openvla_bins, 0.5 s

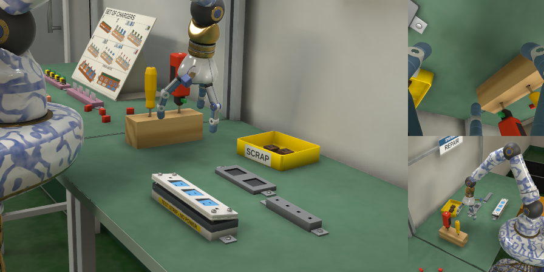R -28 -50 1416, -14 88 45, -68 -42 60, 126, tips 0 -71 147, 61 36 146, -62 36 147. Base. Camera 467, 3 -96 -28

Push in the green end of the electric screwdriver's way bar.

135 116 154 144 67 99 227 128 128 128 128 128 128 128 128 128 128 128 128
